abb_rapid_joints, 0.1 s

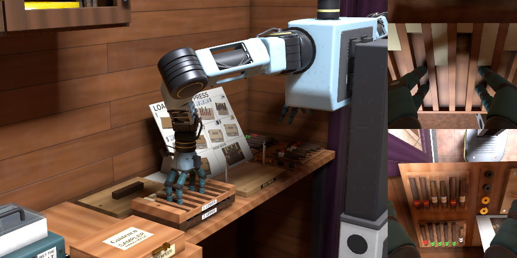R joints 44 100 -69 131 79 -67 -54, 308 -372 145, 0 0 -100, 2 100 0, 112, tips 19 -94 113, 19 94 113, -19 94 113, -19 -94 113. L joints 84 71 -124 123 -116 59 -32, 333 283 52, 0 0 -100, -1 -100 0, 86, tips 19 51 131, 19 -51 132, -19 -51 132, -19 51 131. Torso joints 864. Base. Camera -542 1417 617, 58 -78 -25, -80 -60 -1
T_ROB_R: MoveAbsJ [44.2,99.9,-68.7,131.5,79.2,-67.3,-53.9], vmax, fine, tool0;
T_ROB_R: g_MoveTo 111.7;
T_ROB_R: Set_thumb [18.6,-93.9,113.2];
T_ROB_R: Set_index [18.6,94.4,112.9];
T_ROB_R: Set_middle [-18.6,94.4,112.9];
T_ROB_R: Set_ring [-18.6,-94.2,113.3];
T_ROB_L: MoveAbsJ [84.3,71.3,-123.8,122.7,-115.8,59.0,-31.5], vmax, fine, tool0;
T_ROB_L: g_MoveTo 85.6;
T_ROB_L: Set_thumb [18.6,51.2,131.1];
T_ROB_L: Set_index [18.6,-50.6,131.5];
T_ROB_L: Set_middle [-18.6,-50.6,131.5];
T_ROB_L: Set_ring [-18.6,50.9,131.4];
Set_torso [863.7];
Set_base [0.0,0.0,0.0];

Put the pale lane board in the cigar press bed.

T_ROB_R: MoveAbsJ [43.6,97.0,-68.9,129.3,77.7,-67.4,-53.3], vmax, fine, tool0;
T_ROB_R: Set_thumb [18.6,-80.8,122.2];
T_ROB_R: Set_index [18.6,81.4,121.9];
T_ROB_R: Set_middle [-18.6,81.4,121.9];
T_ROB_R: Set_ring [-18.6,-81.2,122.3];
T_ROB_L: MoveAbsJ [84.2,71.2,-123.8,122.7,-115.9,59.1,-31.4], vmax, fine, tool0;
T_ROB_L: g_MoveTo 79.7;
T_ROB_L: Set_thumb [18.6,46.2,131.1];
T_ROB_L: Set_index [18.6,-46.6,131.5];
T_ROB_L: Set_middle [-18.6,-46.6,131.5];
T_ROB_L: Set_ring [-18.6,46.9,131.4];
Set_base [-0.2,0.1,0.0];
